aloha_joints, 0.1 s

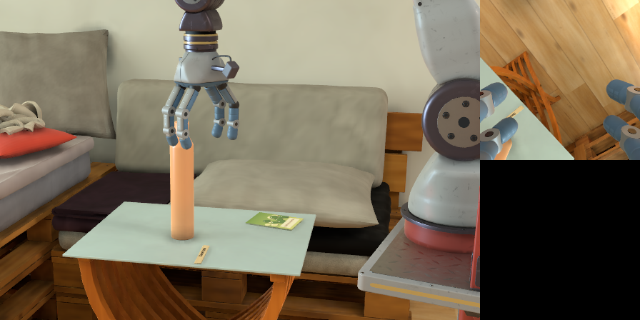R joints -8 13 118 0 50 -62, 752 60 896, -1 0 -100, 35 94 0, 88, tips 18 -55 147, 18 50 147, -18 50 147, -18 -50 147. Torso joints 279. Base. Camera 162 1144 1159, 42 -88 -24, -90 -43 1
[-0.134, 0.227, 2.063, 0.007, 0.865, -1.081, 0.70, 0.018, -0.055, 0.147, 0.018, 0.050, 0.147, -0.018, 0.050, 0.147, -0.018, -0.050, 0.147, 0.279, 0.000, 0.000, 0.000]

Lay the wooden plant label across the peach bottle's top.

[-0.052, 0.297, 2.089, -0.002, 0.758, -1.052, 0.57, 0.018, -0.048, 0.147, 0.018, 0.039, 0.140, -0.018, 0.039, 0.140, -0.018, -0.039, 0.140, 0.279, 0.000, 0.000, 0.000]
